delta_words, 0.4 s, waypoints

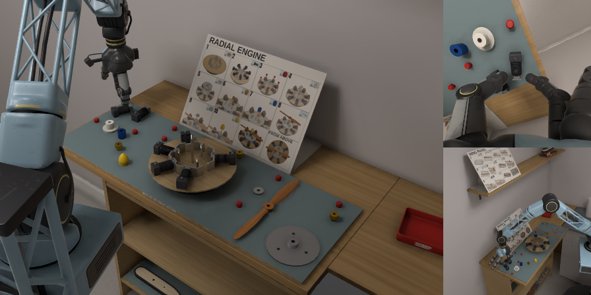R -313 866 1479, 0 100 0, -38 0 92, 34, tips 0 -30 176, 30 124 157, 0 27 178, -30 125 157. Base. Camera 1844, 1 59 81, 100 -1 0

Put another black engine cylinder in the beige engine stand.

R right 1 down 22 near 2 tipaway 0 close 1t500501500i500500500m500499500r500500500 B500500500
